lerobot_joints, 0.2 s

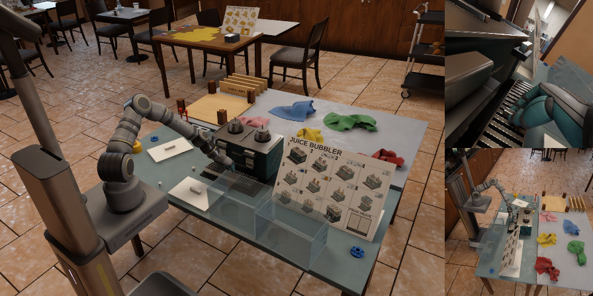R joints -30 59 -40 99 -18 21 122, 538 -125 61, 30 -1 -96, -1 -100 0, 3, tips 13 30 105, 18 45 106, 4 47 105. Torso joints 574. Base. Camera -411 -896 1005, 63 54 -55, 61 -79 -7
{"j1.pos": -30.2, "j2.pos": 58.7, "j3.pos": -40.1, "j4.pos": 99.4, "j5.pos": -17.7, "j6.pos": 20.9, "j7.pos": 121.9, "grip.pos": 4, "thumb_x.pos": 13.2, "thumb_y.pos": 30.3, "thumb_z.pos": 105.1, "index_x.pos": 18.3, "index_y.pos": 45.5, "index_z.pos": 105.6, "middle_x.pos": 3.9, "middle_y.pos": 47.3, "middle_z.pos": 105.1, "t1.pos": 574.5, "forward.pos": 0.0, "left.pos": 0.0, "turn_left.pos": 0.0}

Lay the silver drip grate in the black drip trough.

{"j1.pos": -31.9, "j2.pos": 60.5, "j3.pos": -41.3, "j4.pos": 100.6, "j5.pos": -17.2, "j6.pos": 18.3, "j7.pos": 124.3, "grip.pos": 0, "thumb_x.pos": 15.6, "thumb_y.pos": 44.3, "thumb_z.pos": 100.5, "index_x.pos": 17.1, "index_y.pos": 35.5, "index_z.pos": 101.9, "middle_x.pos": 4.1, "middle_y.pos": 43.4, "middle_z.pos": 103.0, "t1.pos": 574.5, "forward.pos": 0.0, "left.pos": 0.0, "turn_left.pos": 0.0}
